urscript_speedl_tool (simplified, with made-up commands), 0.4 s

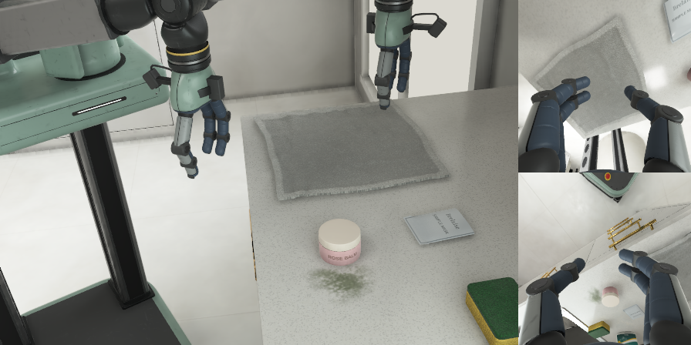R -128 496 817, -1 100 0, 42 1 91, 48, tips 0 -37 146, 12 28 147, -12 28 147. L 181 498 986, -1 100 0, -42 0 -91, 49, tips 0 38 146, 12 -28 147, -12 -28 147. Camera 641, -5 55 84, 100 9 0

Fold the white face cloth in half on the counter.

right: speedl(in_tool([-0.084, 0.133, 0.080, -0.01, 0.02, -0.49]), a=5)
right: rq_move(188)
right: set_thumb([0.000, 0.015, 0.000])
right: set_index([0.000, -0.001, 0.000])
right: set_middle([0.000, -0.001, 0.000])
left: speedl(in_tool([0.084, 0.027, 0.078, 0.00, 0.01, -0.49]), a=5)
left: rq_move(189)
left: set_thumb([0.000, -0.016, 0.000])
left: set_index([0.000, 0.002, 0.000])
left: set_middle([0.000, 0.002, 0.000])
